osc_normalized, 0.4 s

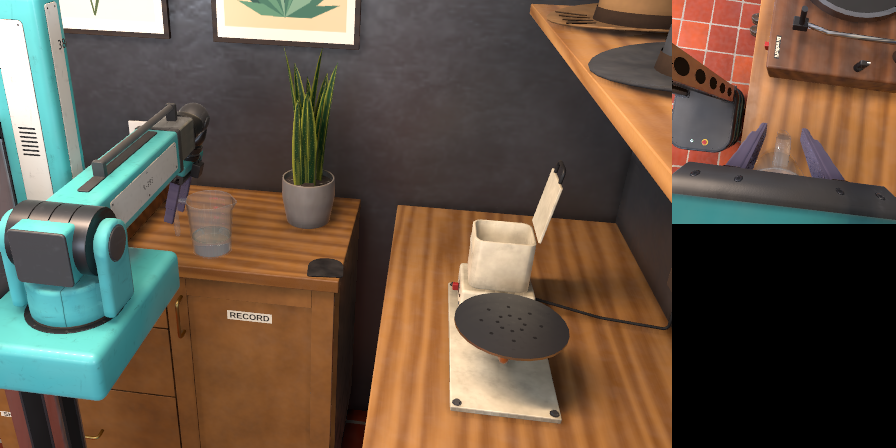R -13 603 98, -26 0 -97, 2 100 0, 62. Camera 603 -860 848, -12 89 -45, 99 14 3

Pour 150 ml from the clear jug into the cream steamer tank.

[-0.040, 0.001, -0.150, 0.000, 0.000, 0.000, 0.03]
